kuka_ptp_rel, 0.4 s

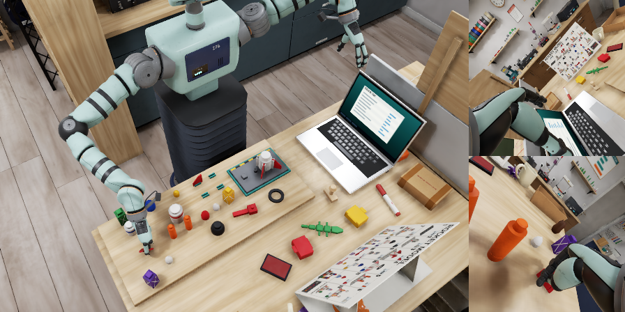R joints 18 80 -33 97 57 -51 69, 476 -494 38, 6 -2 -100, 95 -31 7, 0, tips 5 45 99, 15 24 96, 1 55 107. L joints 96 98 -60 112 124 -97 69, 438 338 405, 0 0 -100, -100 0 0, 81, tips 13 10 103, 18 -89 104, 3 -90 105. Torso joints 316. Base. Camera 1097 -550 1254, -51 32 -80, 56 83 -2

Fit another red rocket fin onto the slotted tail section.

R: GRIP(27.1)
R: SET_thumb({thumb_x 4.9, thumb_y -22.3, thumb_z 3.7})
R: SET_index({index_x 2.0, index_y 28.2, index_z 8.1})
R: SET_middle({middle_x 2.9, middle_y 6.7, middle_z -1.9})
